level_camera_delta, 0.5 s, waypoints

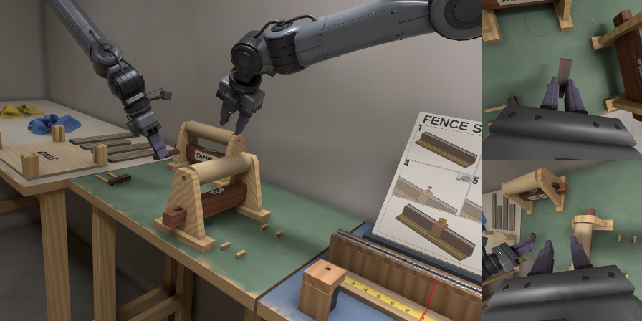R -3 171 864, -13 81 57, 84 39 -37, 34. L -195 292 973, 43 89 17, 47 -6 -88, 17. Base. Camera 418, 3 29 96, 100 -10 0

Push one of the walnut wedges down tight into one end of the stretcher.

R512463527517465551500 L619393465518556462483 B500500500
